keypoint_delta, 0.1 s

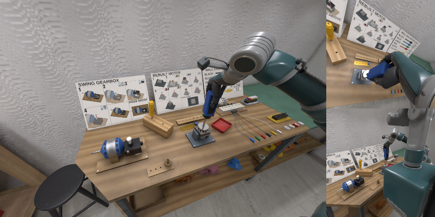R 198 244 387, -1 100 0, 7 0 100, 36, tips 14 20 125, 20 71 125, 4 72 125, -12 69 122, -27 67 109. Base. Head -9 36. Camera 1362, 0 59 81, 100 0 0

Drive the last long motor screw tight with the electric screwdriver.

R500506499501499516499499485t500540485i500477493m500487496r501493498l500500500 B500500500
